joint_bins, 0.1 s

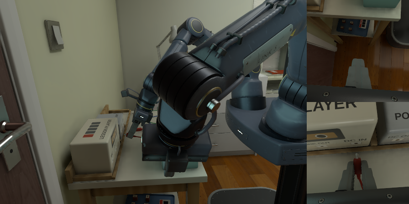R joints -23 64 9 76 115 -41 72, 611 58 812, 47 0 -88, 1 -100 0, 12. L joints 31 32 -2 71 9 76 53, 489 426 913, 9 -43 -90, -100 -1 -9, 0. Torso joints 453. Base. Camera 513 771 1176, 0 -95 -31, -100 1 -5

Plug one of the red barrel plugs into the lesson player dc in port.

137 134 140 113 143 114 105 0 128 128 128 128 128 128 128 0 128 128 128 128
